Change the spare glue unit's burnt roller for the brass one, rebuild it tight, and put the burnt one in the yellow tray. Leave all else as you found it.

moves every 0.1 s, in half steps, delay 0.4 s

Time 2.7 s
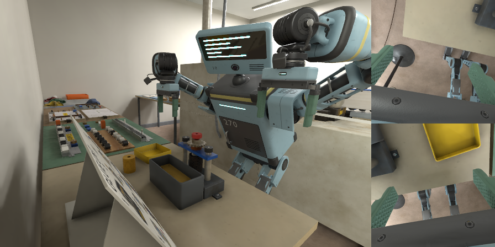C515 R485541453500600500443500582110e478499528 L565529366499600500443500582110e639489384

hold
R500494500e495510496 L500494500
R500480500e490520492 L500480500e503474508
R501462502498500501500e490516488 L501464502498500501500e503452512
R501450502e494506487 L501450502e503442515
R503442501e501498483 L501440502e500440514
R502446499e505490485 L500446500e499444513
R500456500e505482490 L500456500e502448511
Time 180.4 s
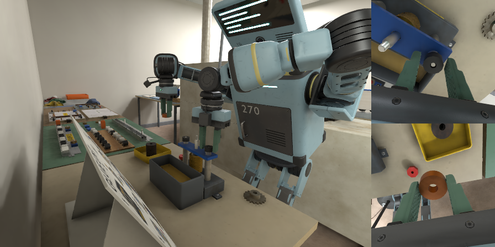C515 R483545460500600500441500581037e485491537 L525558390500600500591500459036e588482351

L500498500501430498500
hold
hold
hold
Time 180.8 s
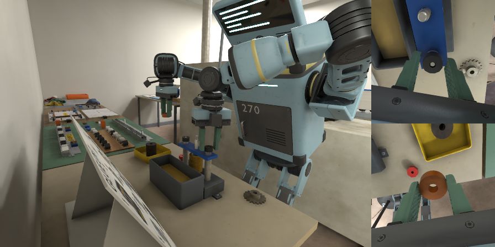C515 R483545460500600500441500581037e485491537 L525558390500600500590500544036e588476355

L500500500500500500480
hold
hold
hold
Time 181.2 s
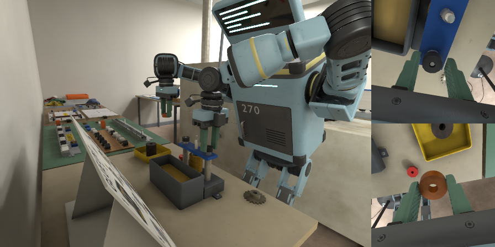C515 R483545460500600500441500581037e485490537 L525558390500600500579499561036e588476355

L502500501500508500500
L502500501499550502500
L502500501497594500500
L502500501497616500500
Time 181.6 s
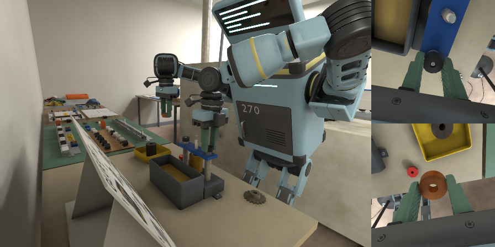C515 R483545460500600500441500581037e485490537 L525558390500600500579500562026e588475355

L502500501499620502500
L502500501498620503500
L502500501498620503500e501516491
L500500500498620503500
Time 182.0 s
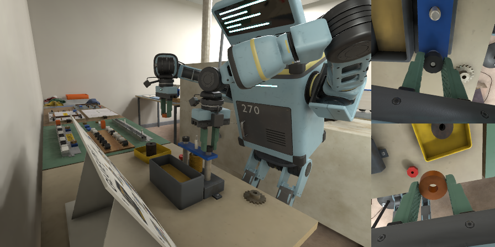C515 R483545460500600500441500581037e485490537 L525558390501600500598499520026e588480353

L500500500499620502500
L502500501499620502500
L500500503499620502500e503516492
L500500503499618502500
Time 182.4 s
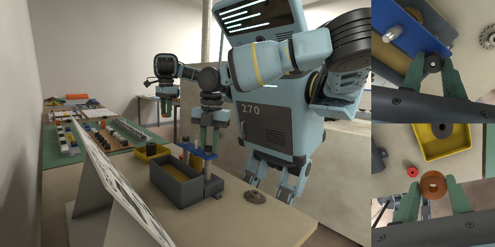C515 R483545460500600500441500581037e485491537 L525558390501600500577499437025e588484351

L500500503499618502500
L499500502499620502500
L499500502499620502500e501512496
L500500503498618503500
